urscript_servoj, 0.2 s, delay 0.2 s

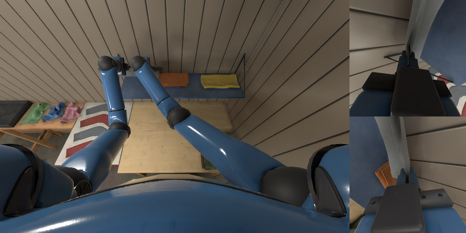R joints -37 58 52 -30 -68 -52, 766 167 498, 79 0 -62, 62 -1 79, 11. L joints 11 38 92 9 -79 -98, 766 315 498, 79 0 -62, -62 0 -79, 9. Torso joints 836. Base. Head 0 58. Camera 99 0 968, 53 0 -85, 0 -100 0
servoj([-0.6429, 1.0163, 0.9101, -0.5319, -1.1858, -0.9142]) # right
rq_move(226) # right
servoj([0.1906, 0.6703, 1.6054, 0.1495, -1.3833, -1.7157]) # left
rq_move(230) # left
set_torso([0.836])
set_base([0.000, 0.000, 0.0000])
set_head([0.0003, 1.0115])

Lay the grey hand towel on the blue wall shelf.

servoj([-0.6538, 0.9520, 0.9281, -0.5405, -1.1670, -0.8871]) # right
rq_move(238) # right
servoj([0.1947, 0.5867, 1.6266, 0.1534, -1.3300, -1.7287]) # left
rq_move(239) # left
